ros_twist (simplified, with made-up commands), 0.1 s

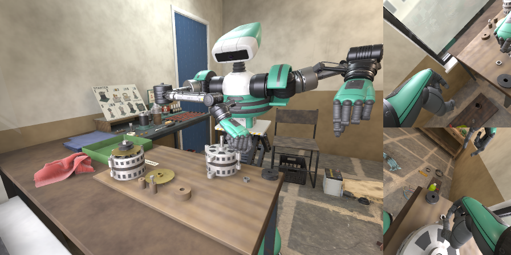R 411 139 100, -1 -1 -100, 18 98 -2, 1, tips 17 35 106, 18 57 108, 7 44 65, -10 41 58, -21 41 53. L 400 417 221, 0 1 -100, -98 21 0, 19, tips 15 -23 124, 15 -71 125, 6 -44 74, -10 -40 66, -21 -39 60. Base. Camera 1018 360 371, -79 -56 -25, -57 82 -5

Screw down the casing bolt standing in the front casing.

right_twist: {linear: {x: 0.000, y: -0.007, z: -0.001}, angular: {x: -0.08, y: 0.03, z: -1.82}}
right_gripper: {position: 0.001}
right_thumb: {thumb_x: 0.000, thumb_y: 0.000, thumb_z: 0.000}
right_index: {index_x: 0.000, index_y: 0.000, index_z: 0.000}
right_middle: {middle_x: 0.000, middle_y: 0.010, middle_z: 0.000}
right_ring: {ring_x: 0.000, ring_y: 0.000, ring_z: 0.000}
right_little: {little_x: 0.000, little_y: 0.000, little_z: 0.000}
left_twist: {linear: {x: 0.000, y: 0.000, z: 0.000}, angular: {x: 0.00, y: 0.00, z: 0.00}}
left_gripper: {position: 0.019}
left_thumb: {thumb_x: 0.000, thumb_y: 0.000, thumb_z: 0.000}
left_index: {index_x: 0.000, index_y: 0.000, index_z: 0.000}
left_middle: {middle_x: 0.000, middle_y: 0.000, middle_z: 0.000}
left_ring: {ring_x: 0.000, ring_y: 0.000, ring_z: 0.000}
left_little: {little_x: 0.000, little_y: 0.000, little_z: 0.000}
cmd_vel: {linear: {x: 0.000, y: 0.000}, angular: {z: 0.00}}
